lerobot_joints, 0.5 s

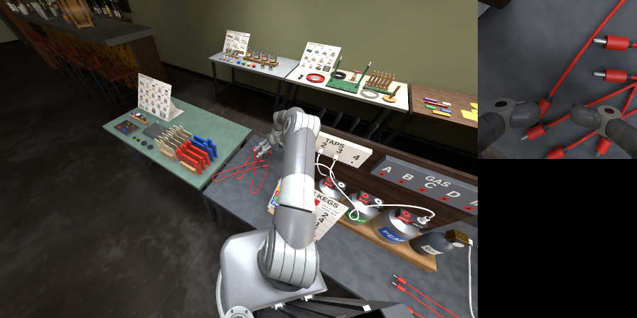R joints 26 66 10 61 -25 64 -130, 718 -234 828, -1 5 -100, -10 99 5, 28, tips 0 -29 158, 30 124 157, 0 23 159, -30 123 159. Torso joints 805. Base. Camera 15 141 1669, 62 -12 -77, -19 -98 0
{"j1.pos": 25.6, "j2.pos": 66.5, "j3.pos": 9.8, "j4.pos": 61.1, "j5.pos": -25.4, "j6.pos": 64.1, "j7.pos": -130.0, "grip.pos": 19, "thumb_x.pos": 0.0, "thumb_y.pos": -28.8, "thumb_z.pos": 157.6, "index_x.pos": 30.3, "index_y.pos": 124.2, "index_z.pos": 157.4, "middle_x.pos": 0.0, "middle_y.pos": 22.8, "middle_z.pos": 159.2, "ring_x.pos": -30.3, "ring_y.pos": 122.9, "ring_z.pos": 158.6, "t1.pos": 804.7, "forward.pos": 0.0, "left.pos": 0.0, "turn_left.pos": 0.0}

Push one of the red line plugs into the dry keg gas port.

{"j1.pos": 22.9, "j2.pos": 60.8, "j3.pos": 6.2, "j4.pos": 74.7, "j5.pos": -15.3, "j6.pos": 39.2, "j7.pos": -98.8, "grip.pos": 18, "thumb_x.pos": 0.0, "thumb_y.pos": -27.2, "thumb_z.pos": 157.7, "index_x.pos": 30.3, "index_y.pos": 124.4, "index_z.pos": 157.1, "middle_x.pos": 0.0, "middle_y.pos": 24.6, "middle_z.pos": 160.0, "ring_x.pos": -30.3, "ring_y.pos": 125.2, "ring_z.pos": 156.1, "t1.pos": 804.7, "forward.pos": 0.0, "left.pos": 0.0, "turn_left.pos": 0.0}
